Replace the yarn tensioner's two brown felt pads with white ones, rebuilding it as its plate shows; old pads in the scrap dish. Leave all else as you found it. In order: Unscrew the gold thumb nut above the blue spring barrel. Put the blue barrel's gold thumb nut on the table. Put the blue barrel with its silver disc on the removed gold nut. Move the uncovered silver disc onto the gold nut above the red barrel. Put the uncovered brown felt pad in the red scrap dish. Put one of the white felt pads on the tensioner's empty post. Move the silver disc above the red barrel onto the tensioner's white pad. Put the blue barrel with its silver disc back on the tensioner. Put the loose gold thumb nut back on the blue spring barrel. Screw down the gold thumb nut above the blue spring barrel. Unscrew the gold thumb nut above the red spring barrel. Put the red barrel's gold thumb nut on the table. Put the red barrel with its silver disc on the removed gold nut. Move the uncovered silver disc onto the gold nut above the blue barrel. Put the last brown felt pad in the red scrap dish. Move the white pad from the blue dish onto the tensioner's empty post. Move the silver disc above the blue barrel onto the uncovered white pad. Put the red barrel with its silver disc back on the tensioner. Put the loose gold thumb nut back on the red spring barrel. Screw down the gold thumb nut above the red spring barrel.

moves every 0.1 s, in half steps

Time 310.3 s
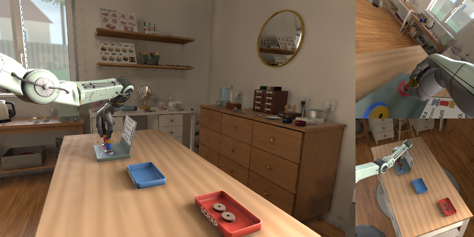C510 R415565499500600500426500568020t519535649i531575651m508574649r487549571e394507411

R500500498500536500500
R500500498500538500500
R500500500500536500500r500501498
R500498500500530500500
R500498498500524500500
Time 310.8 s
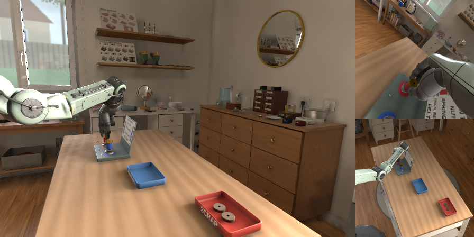C510 R414565499500600500452500587020t518535649i531574651m508574649r487551567e389521404

R500500500500522500500
R500500500500522498500
R500498500500522498500
R502500500500524500500
R502500500502524500500t505516496r500501500
